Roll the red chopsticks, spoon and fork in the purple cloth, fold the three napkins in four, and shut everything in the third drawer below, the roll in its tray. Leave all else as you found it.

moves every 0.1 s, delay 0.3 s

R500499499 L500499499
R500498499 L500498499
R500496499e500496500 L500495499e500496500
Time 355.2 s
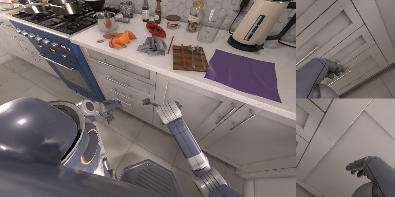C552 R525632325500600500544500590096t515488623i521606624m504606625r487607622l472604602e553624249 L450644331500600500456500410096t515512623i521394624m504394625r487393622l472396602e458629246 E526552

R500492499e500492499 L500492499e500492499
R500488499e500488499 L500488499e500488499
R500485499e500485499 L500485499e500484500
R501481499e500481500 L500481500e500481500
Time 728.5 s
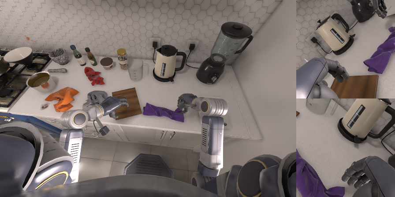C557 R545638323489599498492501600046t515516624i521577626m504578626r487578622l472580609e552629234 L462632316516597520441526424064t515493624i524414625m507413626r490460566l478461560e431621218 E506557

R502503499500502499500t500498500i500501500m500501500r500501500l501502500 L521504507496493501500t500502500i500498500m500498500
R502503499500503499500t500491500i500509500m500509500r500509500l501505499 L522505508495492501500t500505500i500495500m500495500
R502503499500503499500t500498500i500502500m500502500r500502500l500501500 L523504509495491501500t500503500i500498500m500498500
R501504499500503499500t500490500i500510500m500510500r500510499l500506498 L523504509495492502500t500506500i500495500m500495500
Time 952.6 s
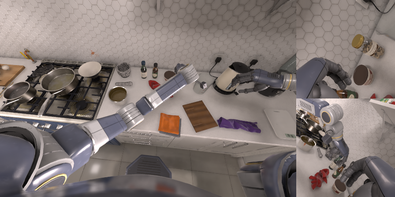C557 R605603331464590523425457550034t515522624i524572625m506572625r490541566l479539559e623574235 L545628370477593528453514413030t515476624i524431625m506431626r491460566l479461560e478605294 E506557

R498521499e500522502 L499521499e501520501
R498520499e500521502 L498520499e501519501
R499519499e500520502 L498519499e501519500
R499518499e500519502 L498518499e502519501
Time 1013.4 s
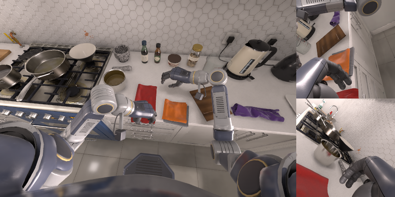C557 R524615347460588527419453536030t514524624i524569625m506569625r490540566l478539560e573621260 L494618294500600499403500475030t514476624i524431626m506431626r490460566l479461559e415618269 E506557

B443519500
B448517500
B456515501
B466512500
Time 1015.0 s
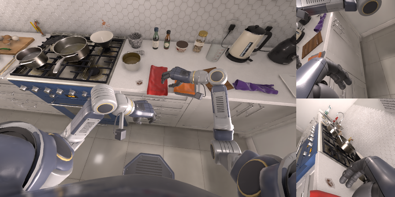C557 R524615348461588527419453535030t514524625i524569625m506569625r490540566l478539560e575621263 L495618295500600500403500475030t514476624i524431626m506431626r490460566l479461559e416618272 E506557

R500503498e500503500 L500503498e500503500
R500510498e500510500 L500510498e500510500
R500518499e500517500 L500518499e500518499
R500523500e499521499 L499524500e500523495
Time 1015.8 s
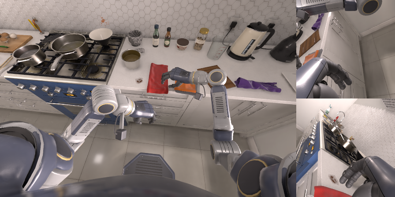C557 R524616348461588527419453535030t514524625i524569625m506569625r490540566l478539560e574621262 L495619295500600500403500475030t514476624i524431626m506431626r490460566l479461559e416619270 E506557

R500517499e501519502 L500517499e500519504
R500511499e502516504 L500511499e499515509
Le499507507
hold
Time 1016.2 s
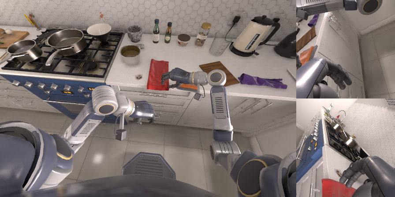C557 R524617348461588527419453535030t514524625i524569625m506569625r490540566l478539560e574621262 L495619295500600500403500475030t514476624i524431626m506431626r490460566l479461559e416619269 E506557

L500500499
hold
hold
R500500499500501501500t501499500i500502500m500502500 L499500501500499499500t501501500i500499500m500498500
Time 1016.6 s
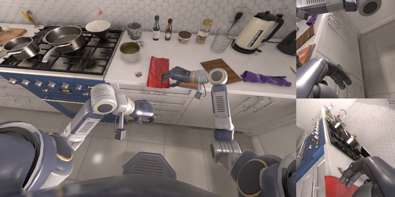C557 R524615348461588527419453535030t514524625i524569625m506569625r490540566l478539560e575621263 L495617295500600500403500475030t514476624i524431626m506431626r490460566l479461559e416618272 E506557

R501500498500502502500t501497500i500504500m500503500 L498500503500497497500t501503500i500497500m500497500
R503500496499504503500i500503500 L497500506500494495500
R504500495499506504500t500497500i500503500m500503500 L497500510501492493500t500503500i500497500m500497500
R504500494499508505500t500498500 L496501513501491492500t500502500
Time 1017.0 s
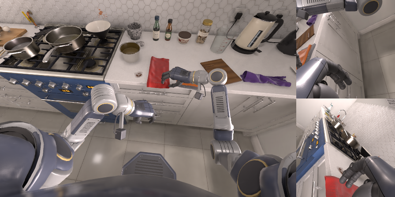C557 R524615348460588527420453536030t515524625i524569625m506570625r490540566l478539560e574621262 L495618295501600500403501475031t515476624i524430626m506431626r490460566l479461559e416619271 E506557

R504501494499509505500t500497500i500503500m500503500 L495501514500489491500t500503500i500497500m500497500
R505501493498509505500 L494501515500488490500
R506501493498509506500t500497500i500503500m500503500 L494501515501488489500t500503500i500497500m500497500
R505501493499509506500 L495501516501488489500
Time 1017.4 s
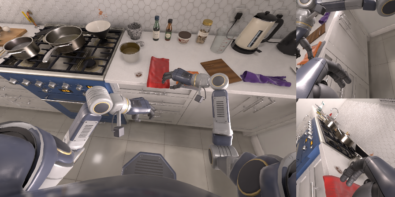C557 R526615347458586529426448543038t515521624i524573625m506573625r490540566l478539560e572624257 L494618300510599501407510464038t515479624i524427626m506427626r490460566l479461559e418622260 E506557

R505501494499509506500t500497500i500503500m500503500 L495500516501488490500t500503500i500497500m500497500e490496480
R505501494498509506500 L494501515501488490500t500503500e476491485
R504501494498509506500t500496500i500503500m500503500 L494502515501488490500t500503500i500497499m500497499e474488485
R504501493499509506500 L495502515501488489500t500503500e477487485
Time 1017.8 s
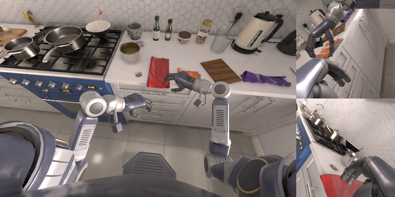C557 R528616344455583534437444554044t515518624i524577625m506577625r490540566l478539560e566627250 L492618307526596505418524449044t515482624i524424626m506424626r490460566l479461559e424626245 E506557

R504502493499509506500t500497500i500503500m500503500 L496501515501489489500t500503500i500497500m500497500e478487487
R502504494500509506500t500498500 L497503515502489490500t500503500i500497500m500497500e478486490
R500505495501509506500t500497500i500503500m500503500 L500505516504489491500t500504500i500496500m500496500e477485493
R497507496502509506500t500497500i500503500m500503500 L502507516506489491500e480486495
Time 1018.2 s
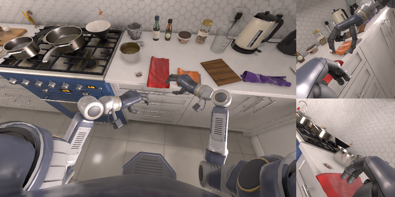C557 R530616342452579538451440563051t515514624i524580625m506580626r490540566l478539560e560629242 L491619315539591511433537436050t515486624i524421625m507420625r490460566l479461559e414621239 E506557

R494510497503509506500t500496500i500503500m500503500 L504507516508489491500t500504500i500497500m500497500e485489497
R492511496503509506500i500503500m500503500 L505508516508488491500e491494499
R492510496503509506500t500496500i500503500m500503500 L506508515508489491500t500503500i500497500m500497500e497498501
R494508497503507506500i500503500m500503500 L506506512508491493500e501501501
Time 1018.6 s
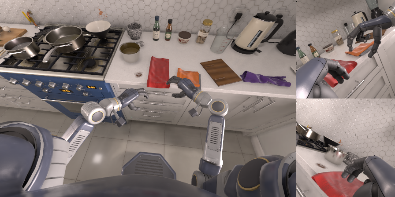C557 R530618341451574546466435568057t515511625i524583625m507583626r490540566l478539560e551629233 L491621322549584523450548428058t515490624i524417625m507416625r490460566l479461559e405615236 E506557

R495507498503506505500 L505505510506493494500e504503501
R495507498503506504500 L504504510505494495500e506505501
R495506497502505503500t500498500i500502500m500502500 L504504509505494496500t500503500i500498500m500498500e507505502
R496505497502504503500 L504504507504494496500e506505502
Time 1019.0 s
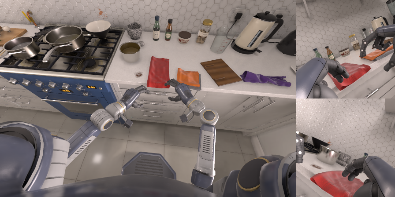C557 R527622340450567555481430569065t515507625i524587625m507587625r490540566l478539560e542627224 L493624330554574540468561428065t515493624i524413625m507413625r490460566l479461559e403614236 E506557

R497505498502504503500 L503504507504495496500e506505502
R497505498502504503500 L503504507504495496500e507505502
R496505498502504503500 L503504507504495496500e508505502
R496505498502505504500 L504504508505494495500e511507502
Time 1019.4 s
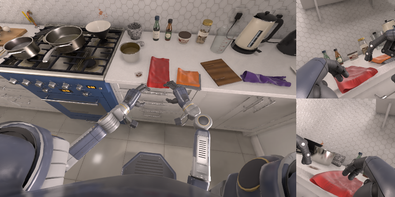C557 R524625340452562562491426567069t515505625i524589625m507589625r490540566l478539560e536625218 L495626334555567550480569430069t515495624i524412625m507411625r490460566l479461559e406616237 E506557

R496506498502506504500 L505504509505493494500e512508503
R496505498501505503500 L504503507504495495500e508505506
R497504498501503502500 L503501504503497497500e502502507
L501500502502498499500
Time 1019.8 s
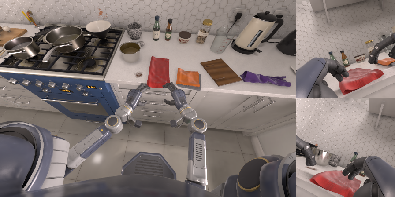C557 R523627339453558567499424565069t515505625i524589625m507589625r490540566l478539560e532623214 L496628339554560559490574433070t515496624i524411625m507411625r490460566l479461559e410619238 E506557

hold
hold
R501500500i499498500m500499500 L500500500501500500500t500499500i500502500m500501500
R501502505503500500500t500502500 L500502505503500500500t501496500m500502500e496499511
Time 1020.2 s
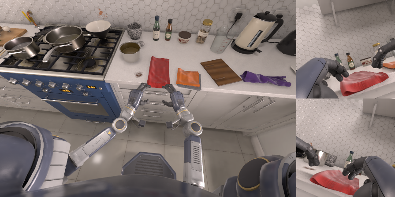C557 R522629339454556569504424564069t515505625i524589625m507589625r490540566l478539560e531622213 L497629341554556563496576436070t515496624i524411625m507411625r490460566l479461559e410619240 E506557

R500505511507500500500t501508500i499495500m500496499r500501498l501501498 L501505512506500500500t501490500i499505500m500505500r500500498l500499498e494498523
R501508519511500500500t500504500i500497500m500496500r500501500l501500500 L502509521510500499500t500499500i500502500m500501500r500499500l501500500e493497537
R502510526513500499500t500506500i500496500m500496500l501500500 L503510527513500499500t500492500i500506500m500505500r500500499l501500500e498497542
R503509526512500499500t500499500i501499500m500499500l500500501 L504508527512500499500t500501500i500501500m500501500r500500501l500500501e505500535
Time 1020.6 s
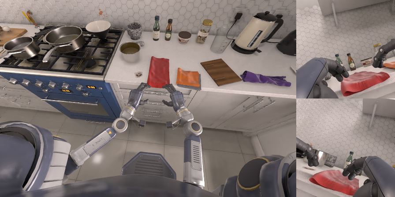C557 R522629340454555570504422563068t515505625i523588625m507589625r490540566l478539560e531623214 L497629342554554564496578437067t515495624i524413625m507412625r490460566l479461559e410619242 E506557

R503505523510501500500t500499500i500499500 L504505523510500499500e509501526
R502501519507501500500 L503502519507500499500e509501520
R502499516504500500500t500502500i500498500m500497500 L501499517504500500500t500501500i500501500e507501516
R502497512503500500500t500505500i500497500l500500499 L500496513503500500500t500494500i500504500m500503500r500500499e505500511
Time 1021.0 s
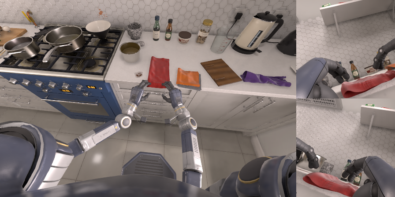C557 R522633351455543578503413549058t515511625i524584625m507584625r490541566l479539559e538627223 L498633353555543572497587451056t515488625i524418625m507416625r490460565l479461559e409618257 E506557

R501495508t500502500i500497500l500499500 L500494508t500497500r499500500
R500491502t500503500i500498500l500499500 L500492503t499500500i500501500m500501500r500500501
R500489498t500509499i500495500m500495500r500500498l500500498 L500490499t500495500i500503500m500503500r500500499
R500489497t500504500i500496500r500500501l500501500 L500488497t500497500i500503500r501500500
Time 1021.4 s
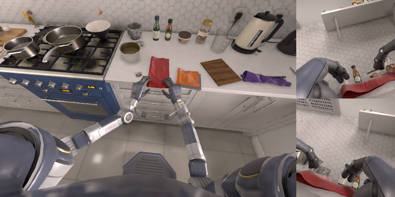C557 R523633359455537582503409542054t515513625i524581625m507582625r490541566l479539559e551629232 L499633361555536575497591458054t515487625i524419625m507417625r490460566l478461559e412619265 E506557

R500489498t500504500i500495500m500495500 L500489497t500496500i500505500m500505500
R501491498t500502500i500496500m500495500l500500501 L500492498t500496500i500505500m500505500r500500501
R501494498499500500500t500504500i500498500m500498500r500500499 L500494499t500496500i500505500m500505500
R500496498t500502500i500498500m500498500r500499500 L500496498499500500500t500496500i500505500m500505500
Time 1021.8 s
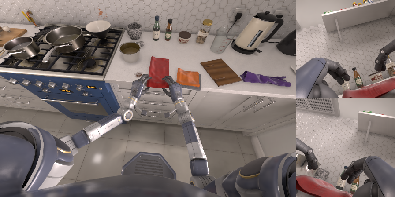C557 R523629359455536582503409542044t515518624i524577625m507578625r490541565l479539558e550629231 L499629362555536575497591458048t515484625i524422625m507420625r490460566l478461559e412619264 E506557

R499497497499500500500t500501500 L500498498498500500500t500496500i500504500m500505500
R500498497498500500500t500508498i500495499m500495499r500500499l501500499 L501499497498500500500t500496500i500504500m500505500
Rt500504500i500496500m500493500r499500500l501500500 L500498497t500495500i500504500m500505500
R501499498499500500500t500503500i500496500m500496500 L500498498499500500500t500495500i500504500m500505500
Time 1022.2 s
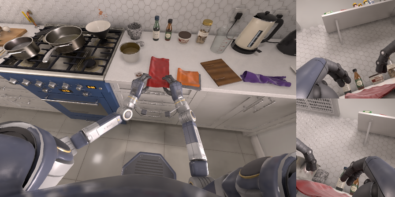C557 R523627359455537581503410543038t515521624i523574625m506574625r490540566l478539559e549629231 L499626361555537575497590457038t515480625i524428625m507426625r490460566l478461559e411619263 E506557

R500499498498500500500t500505501i500494501m500496501r500500501l500500501 L500499498498500501500t500495500i500504500m500505500
R500499497t500503500i500496500m500496500 Lt500495500i500504500m500505500
Rt500503500i500495500m500495500 L500500498499500500500t500495500i500505500m500505500
R500501498t500504500i500495500m500495500 L500501498t500495500i500505500m500505500
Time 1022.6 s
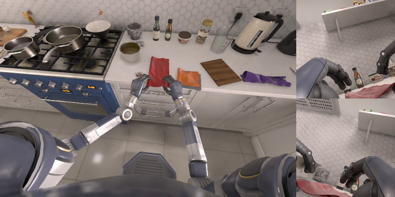C557 R523626358455539580503411545028t515525624i523569625m506568625r490540566l479539559e547629230 L499626361555539574497589455027t515475625i524433625m507432625r490460566l478461559e411619262 E506557

R500502498m500495500 L500502497t500495500i500505500m500505500
R500502497t500504500i500495500m500495500 L500502497t499495500i500505500m500504500
R501502497t500504500i500495500m500495500 L500502498t500496499i500502500m500501500r500500499
Rt500504500i500494500m500495500 L500502498t501489496i499505498m499505498r500500498l500500498
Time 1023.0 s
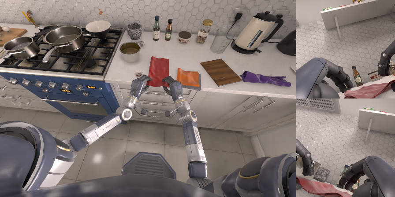C557 R523627358455540580503411546018t515530624i524563625m506563625r490540566l479539560e546629230 L499626360555541573497588453015t516469625i524439625m506439625r490460566l478461559e412619261 E506557

R500502498t500504500i500494500m500495500 L501502498t500495500i500505500m500505500r499500500l501500500
R500502498t500504500i500494500m500495500 L501501498t499499501r500500501
R500501498t499504500i500494499m500495500 Lt499500502m500503501l500500501
Rt499504500i500494499m500495500 L500500498t500496500i500505499m500505500
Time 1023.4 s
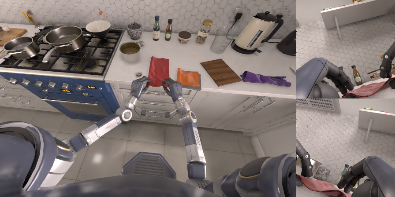C557 R523628357455540580503411546007t515535624i524557626m506557625r490540566l479539560e545629229 L499628360555541573497588453004t516462623i523444625m506443625r490460565l478461559e411619261 E506557

Rt500506500i500495499m500494500 Lt500494500i500505499m500505500
Rt500507499 Lt500493499i500505499m500506499
Rt501508498i498496499m499495498r500500499 Lt500495498m500503498
Rt502518494i497492497m498491495r500500497l500500498 Lt501486495i498506498m499508496r500500498l501500499
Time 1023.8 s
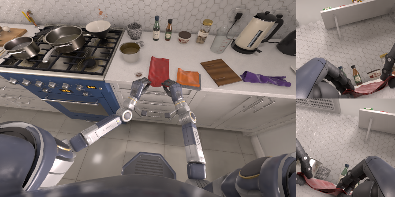C557 R523628357455540580503411546000t515537625i524551626m507552626r490540566l479539560e545629229 L499628359555541573497588453000t515461625i524447626m506447626r490460566l479461559e411619261 E506557

Rt503526490i496489495m498487492 Lt502478491i496509496m498511494r500500497l501500497
Rt503527489i496488495m499486492r500500497l501500497 Lt503473489i496511495m498513493
Rr500500497 Lr500500497l501500497
Rr500500497l501501497 Lr500500497
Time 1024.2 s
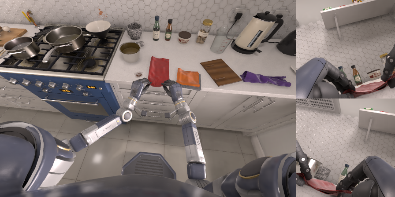C557 R523628357455540580503411546000t514537626i524549625m506551627r490540565l479539559e545629229 L499628359555541573497588453000t515461625i525449626m507449626r490460566l479461559e411619261 E506557

Rr500500497 Lr500500497l500500498
R501500499499500500500r500500497l500500498 Lr500500497l500500498
R501499497498500500500r500500497l500500498 L500498498499500500500r500500497l500500498
R500497495497500501500l500500498 L499496496497500500500l500499498
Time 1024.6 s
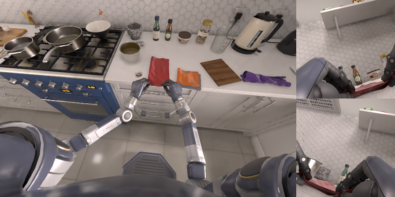C557 R523628357455540580503411546000t514539625i524547625m504550626r490540561l479540555e545629229 L499628359555541573497588453000t514460625i524450625m504449626r490460562l479461555e411619261 E506557

R499494493494501501500r500501498l500501498 L498494493494500501500r500499498l500499498e504505483
R499491491491501501500 L498492491491501501500e509509475
R500490490491501501500l500501499 L499491491490501501500l500499499e516511471
R500491491491501501500r499501499l500501499 L498494491490500501500r499499499e528513466
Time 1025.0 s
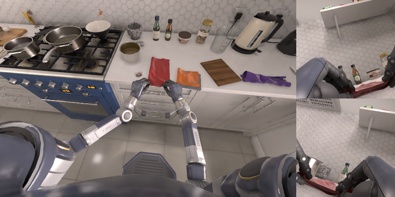C557 R523628356455542579503413549000t514539625i524547625m504549626r491540558l479540553e543628228 L499628359555542572497587451000t514460625i524450625m504449626r491460559l479460553e411619260 E506557

R500493492492501500500 L499491492493501500500l500499499e528511472
R501494494494500500500r499501499 L500488494496501500500r499499499e509503490
R501495495495500501500r500502499 L500493495496501501500r500499499e490496505
R499496495495500501500 L499499495495501501500r500498499
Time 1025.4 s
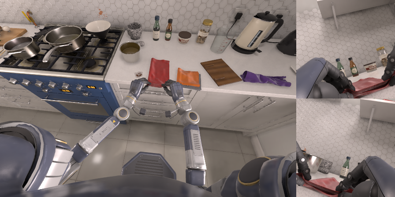C557 R522625352455552573505420560000t514539625i524547625m504549626r490541557l478541552e541627224 L498626355555553565495579439000t514459625i525450625m504449626r490459557l479459552e419624247 E506557

R499496495495501500500 L498498495495500501500
R499494494495501500500 L499494494495500500500
R499492492492500501500 L499491493492501500500e470481527
R500490490490500501500 L499490491490501501500e467476533
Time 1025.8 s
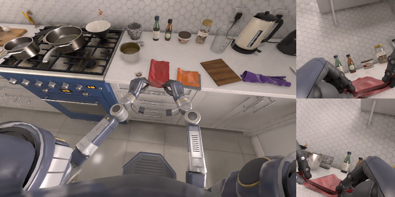C557 R522623350455558568506426567000t514540625i524547625m504549626r490543556l478542551e539627222 L498623352556558560494574433000t514459625i525450625m504449626r490457556l478458551e414622249 E506557

R500488490489501501500 L499488490489500502500
R500487490488500501500 L499487490488500501500
R501486490488500501500 L500486490488500501500
R501486490489500501500 L500486490489500501500
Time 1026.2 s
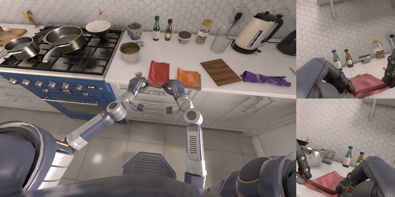C557 R522620347455564562507433574000t514540625i524548625m504549626r490543556l478542551e537627223 L498620350556564553493567426000t514459625i525449625m504449626r490457556l478458551e404615258 E506557

R501486491489500501500 L499486490489500501500
R500486491488500501500 L499486491489500501500
R500487490488500501500 L500486491489500501500
R501487490489500501500 L500486491489500502500
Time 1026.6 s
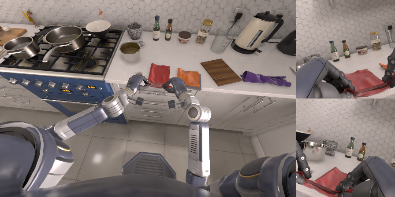C557 R521614343454573551508447584000t514540625i524548625m504549626r490543556l478542551e541628227 L497614345555573541492553416000t514459625i525449625m504449626r490457556l478458551e396604271 E506557

R500487491489500501500 L499486491489500502500e494473522
R499488492491500501500e541488533 L499488491491500501500e495476518
R499490494494500501500e526491525 L499492493494500500500e497484511
R500494496496500501500 L499495496496500500500e499491506
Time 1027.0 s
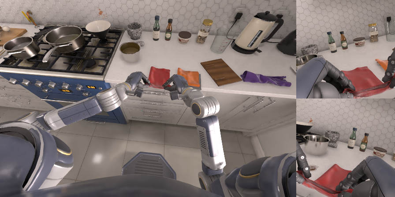C557 R521609338454580537509462592000t514540625i525548625m504549626r490543556l478542551e563629238 L497609341553580528491538408000t515459625i525449626m504449626r490457556l478458551e393594281 E506557

Le500496503
R500499498
hold
L500499499
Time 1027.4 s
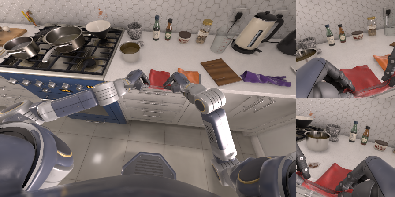C557 R521605336453583529510472595000t514540625i525548625m504549626r490543556l478542551e574625248 L496605338552583520491528404000t515459625i525449626m504449626r490457556l478458551e391587287 E506557

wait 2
R500499498498500500500 L500498498499501500500
R500497498497500500500 L500497499497501501500
R501496500496501500500 L500496502495501501500
R502494504494501501500 L501494505494502501500
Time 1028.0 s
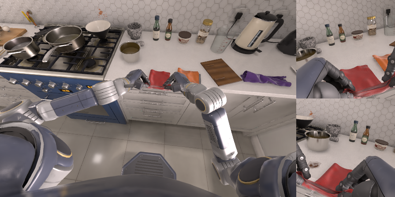C557 R521605336453583529510472596000t514540625i525548625m504549626r490543556l478542551e575625249 L497605338552583519491528404000t515459625i525449626m504449626r490457556l478458551e391586287 E506557

R502493508494501501500 L502493509494502501500
R502492512494501501500 L503492513494501501500
R502493514494501501500 L502492515495501500500
R503493514495500500500 L502493515495501500500
